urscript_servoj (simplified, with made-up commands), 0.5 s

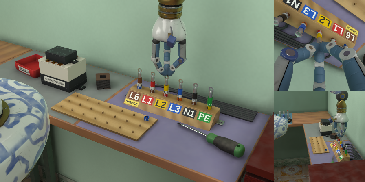R joints 14 47 9 88 -9 46 -98, 583 -69 830, 0 0 -100, -12 99 0, 0, tips 0 -7 147, 6 4 147, -6 4 148. Torso joints 519. Base. Camera -151 -544 1243, 69 54 -48, 62 -78 1
servoj([0.2387, 0.8267, 0.1582, 1.5276, -0.1596, 0.8004, -1.7129])
rq_move(255)
set_thumb([0.000, -0.007, 0.147])
set_index([0.006, 0.004, 0.147])
set_middle([-0.006, 0.004, 0.148])
set_torso([0.519])
set_base([0.000, 0.000, 0.0000])

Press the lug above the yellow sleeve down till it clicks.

servoj([0.2315, 0.8712, 0.1502, 1.5140, -0.1647, 0.7757, -1.7004])
set_thumb([0.000, 0.000, 0.144])
set_index([-0.004, -0.002, 0.142])
set_middle([0.003, -0.002, 0.142])
set_base([0.000, 0.000, 0.0003])
